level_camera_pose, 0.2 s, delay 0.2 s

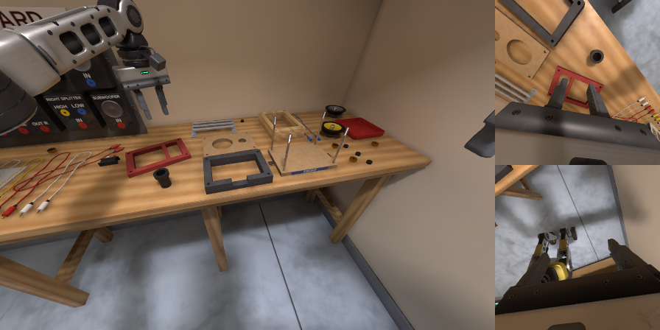R 302 91 142, 0 100 0, 100 0 0, 110. L -265 193 468, 0 100 0, -73 0 -68, 37. Base. Head 0 40. Camera 1304, 0 64 77, 100 0 0
R576523286500600500600500500110 L434548367500600500427500432037 B500500500 E500500

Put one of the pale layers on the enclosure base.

R575523286500600500600500500110 L433548367500600500427500432037 B539499459
